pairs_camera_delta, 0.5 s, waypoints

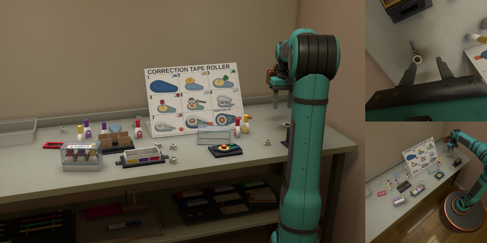R 419 -68 1632, 1 93 37, -99 6 -14, 51. Camera 661, -1 -93 -37

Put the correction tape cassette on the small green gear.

position x=+38 y=+53 z=+54 rotation rx=+0.2 ry=-3.8 rz=-1.6
